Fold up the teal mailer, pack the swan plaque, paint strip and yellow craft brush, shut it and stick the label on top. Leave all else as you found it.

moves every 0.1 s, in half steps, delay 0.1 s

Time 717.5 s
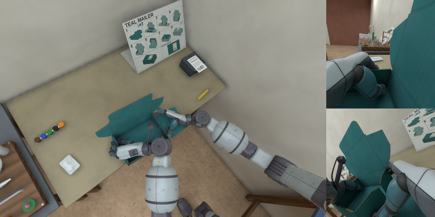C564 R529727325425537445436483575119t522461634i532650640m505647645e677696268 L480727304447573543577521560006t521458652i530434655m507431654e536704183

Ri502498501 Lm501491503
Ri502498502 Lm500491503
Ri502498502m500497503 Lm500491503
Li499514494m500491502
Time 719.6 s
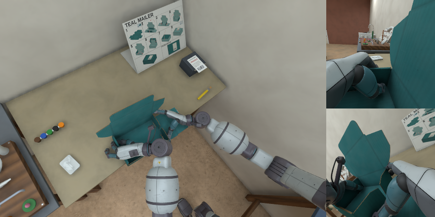C564 R530728325425537445437483575119t521462635i533649641m505641651e677697268 L480728304448573544578520559023t523455652i530431656m508392661e537704182

L497524498
hold
L500524497
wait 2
L500526497
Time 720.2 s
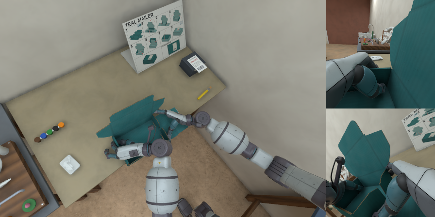C564 R530727325425537445436483575119t521462635i533649641m505641651e677697268 L480728304448573544578520559025t523455652i529431656m508390661e537704182

L500532497514502514500
L500538497516502515500
L498540496518502516500
L498542496519504518500
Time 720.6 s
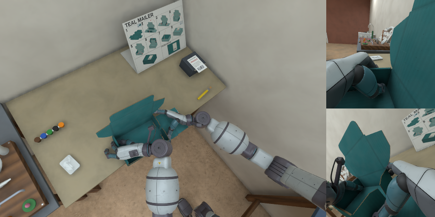C564 R530727325425537445437483575119t521462635i533648641m505641651e677697268 L480728304448573545579519559024t522455652i529431656m508390661e537704182

hold
L498540496519502521500
L498538496
hold
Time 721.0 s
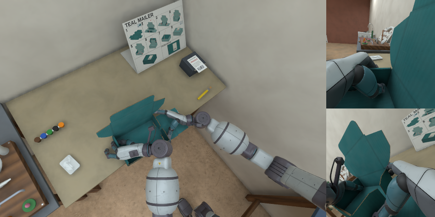C564 R530727325425537445437483575119t521462635i533648641m505641651e677697268 L480728304449572546579519559025t522455652i529431656m508390661e537704182

Lm500494499
hold
Lm500494499
Lt497493498m500493499
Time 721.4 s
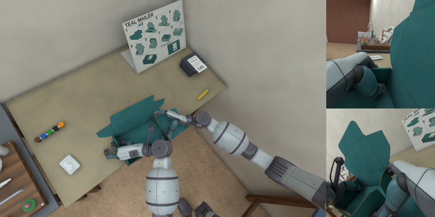C564 R530727325425537445437483575119t521462635i533648642m505641651e677697268 L480728304449572546579519559028t522455652i529431656m508384660e537704182

Rt500501501m500500501 L498534496515502517500m500493499
Rt500501500i500501500m501500500 L498524496510504510500m500494499
Rt500499499i500501499m500501499 L495518496509504505500
Ri500501499 L494512498510504500500
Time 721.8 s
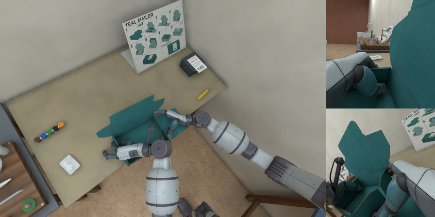C564 R530727325425537445436483575119t522461634i533649641m506641651e677697268 L480728304450574545580519557031t523455652i530430656m509377659e537704181

Rt500499499i500501498m500502498 L497510498511504499500
Rt500499499i500502498m500502499 L497512498513504500500
R506500505t500495497i500506495m500505497 L498516499512504504500
R518502512t500495496i499510491m500508492 L501520498512502507500
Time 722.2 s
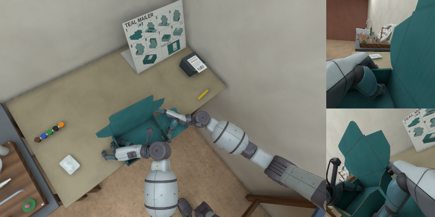C564 R530726326425537445436482575119t522458632i533652638m506645649e677696268 L480728304453572551581514557032t522457653i529432655m509376659e537705178

R532500520t500496497i498512488m500511488e522490507 L502522497509502507500
R541498525t500499499i498507492m500511487 L500524497508502506500
R553492529i498501499m500510490 L500524497
R562482528m500506494
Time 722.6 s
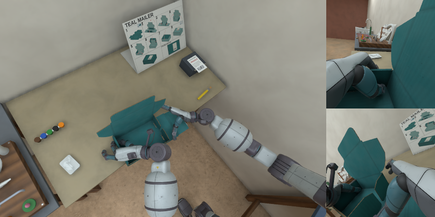C564 R538724331425537446437482575119t522455630i530662628m506658634e682694270 L480728304453571552582513556032t522457653i529432655m509376659e537705178

R567472528i500498502
R570468530i500499501
R555476524
R526488513
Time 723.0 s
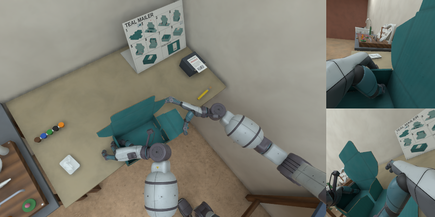C564 R551719336425538446437482576119t522455630i530660630m506661631e690691270 L480728304453572552582513556032t522457653i529432655m509376659e537705178

hold
hold
hold
hold
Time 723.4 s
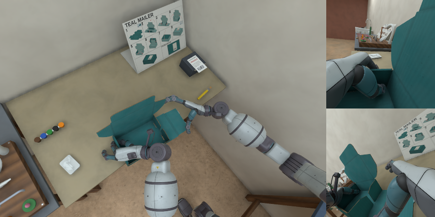C564 R553718337425537446437482575119t522455630i530660630m506661631e693690270 L480728304453572552582513556032t522457653i529432655m509376659e537705178

hold
R501504498
hold
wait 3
Rt500501501i500498502m500499500
